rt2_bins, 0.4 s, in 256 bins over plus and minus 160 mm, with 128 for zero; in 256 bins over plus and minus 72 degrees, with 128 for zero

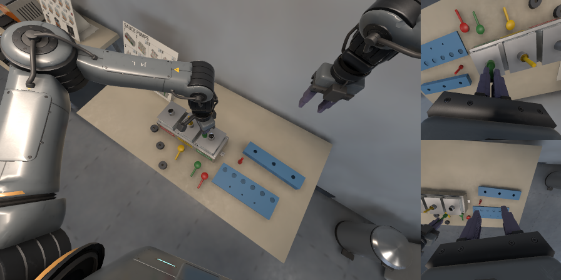R 570 -180 460, 1 0 -100, -2 -100 0, 46. L 473 134 263, 0 -1 -100, 68 73 0, 10. Base. Head 19 69. Camera 213 18 866, 34 12 -93, 32 -95 0

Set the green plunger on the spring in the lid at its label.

0 128 128 128 128 128 128 132 143 111 121 128 128 110 238 128 128 128 128 128
